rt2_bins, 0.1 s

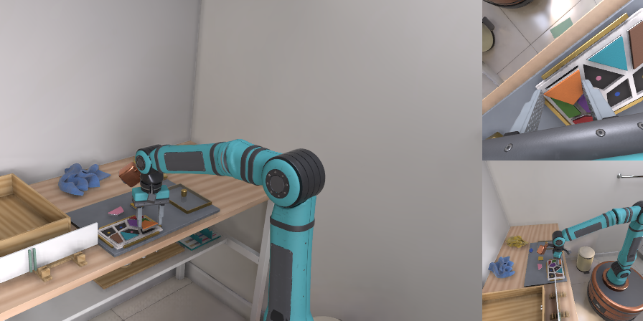R 637 159 50, 0 0 -100, 13 99 0, 56. Base. Camera -672 705 916, 76 -51 -40, -51 -85 11

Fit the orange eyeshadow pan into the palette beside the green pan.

0 128 128 126 128 128 128 129 128 128 128
